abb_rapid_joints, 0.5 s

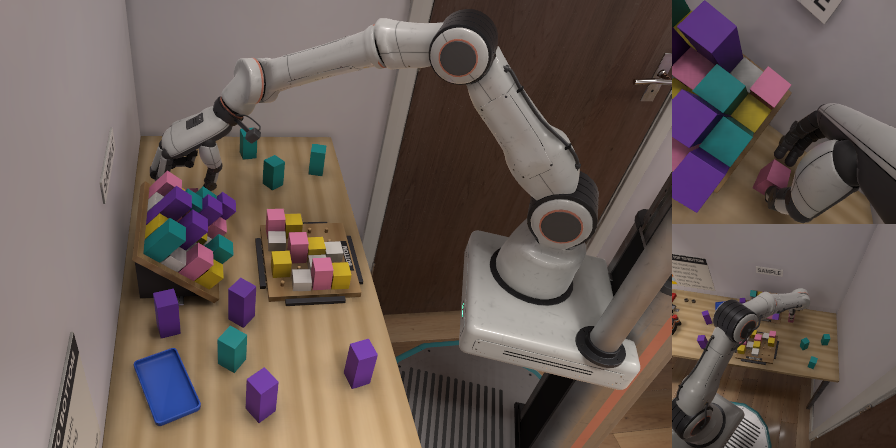R joints 8 40 81 29 37 -70, 804 -15 62, 2 1 -100, 92 40 2, 43, tips 21 35 177, 34 99 178, 9 99 178, -14 57 94, -30 55 84. Torso joints 457. Base. Camera 381 932 892, 8 -75 -66, -97 -20 12
MoveAbsJ [8.3,39.7,80.6,29.4,37.0,-70.0], vmax, fine, tool0;
g_MoveTo 42.8;
Set_thumb [21.4,34.6,176.7];
Set_index [33.7,99.0,177.9];
Set_middle [9.0,98.5,177.8];
Set_ring [-14.0,57.1,94.0];
Set_little [-30.3,55.3,84.3];
Set_torso [456.9];
Set_base [0.0,0.0,0.0];

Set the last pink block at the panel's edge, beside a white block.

MoveAbsJ [8.3,39.6,81.1,30.6,36.3,-70.9], vmax, fine, tool0;
g_MoveTo 18.4;
Set_thumb [21.5,41.0,175.9];
Set_index [33.8,90.4,177.9];
Set_middle [9.0,90.1,177.8];
Set_ring [-14.1,57.2,94.0];
Set_little [-29.9,55.3,83.9];
Set_base [-0.1,-0.1,0.0];
